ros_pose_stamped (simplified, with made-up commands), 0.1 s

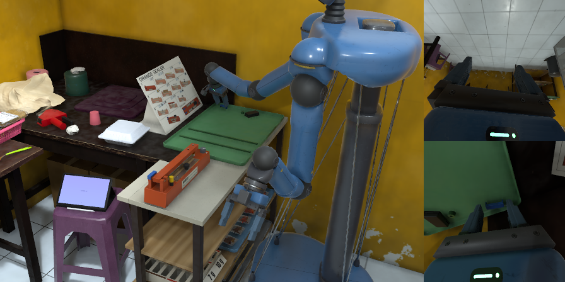R 547 -613 39, -18 -35 -92, 88 -47 0, 52. L 227 543 119, 23 52 -82, -91 41 0, 94. Base. Camera 51 1581 932, 22 -87 -45, -97 -25 2
right_pose: {position: {x: 0.5467, y: -0.6134, z: 0.0389}, orientation: {x: 0.839, y: 0.506, z: -0.171, w: 0.103}}
right_gripper: {position: 0.0518}
left_pose: {position: {x: 0.2275, y: 0.5434, z: 0.1186}, orientation: {x: -0.520, y: 0.801, z: 0.160, w: 0.249}}
left_gripper: {position: 0.0940}
base: {forward: 0.0000, left: 0.0000, turn_left: 0.000}

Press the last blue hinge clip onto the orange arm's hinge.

right_pose: {position: {x: 0.5446, y: -0.6173, z: 0.0292}, orientation: {x: 0.839, y: 0.506, z: -0.170, w: 0.104}}
left_pose: {position: {x: 0.2274, y: 0.5435, z: 0.1186}, orientation: {x: -0.520, y: 0.801, z: 0.160, w: 0.249}}
base: {forward: 0.0000, left: -0.0001, turn_left: 0.000}
